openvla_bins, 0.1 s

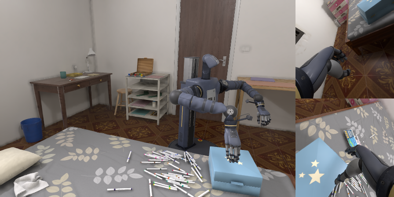R 460 291 995, 2 84 55, -3 55 -84, 96, tips 15 -12 123, 21 106 124, 4 106 125, -13 107 122, -27 101 104. L 939 207 1509, -1 98 19, 2 -19 98, 34, tips 15 -23 124, 21 -71 125, 4 -72 125, -13 -72 122, -28 -74 109. Base. Camera 791, 0 -96 -28

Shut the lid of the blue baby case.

121 120 132 123 121 126 255 128 128 128 128 128 128 128 128 128 128 128 128 128 128 128 128 128 128 128 128 128 88 128 128 128 128 128 128 128 128 128 128 128 128 128 128 128 128 128 128
